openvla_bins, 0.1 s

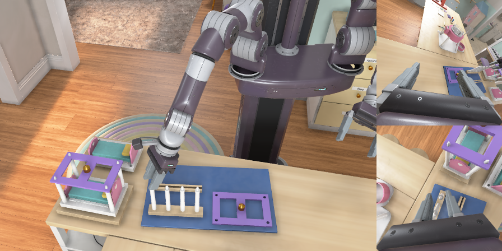R -111 166 1033, -38 79 48, -45 -61 65, 33. L 497 58 1013, -46 87 -15, -89 -47 2, 94. Base. Camera 1007, 0 -73 -69

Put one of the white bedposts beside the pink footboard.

128 134 134 128 128 128 89 128 128 128 128 128 128 255 128 128 128
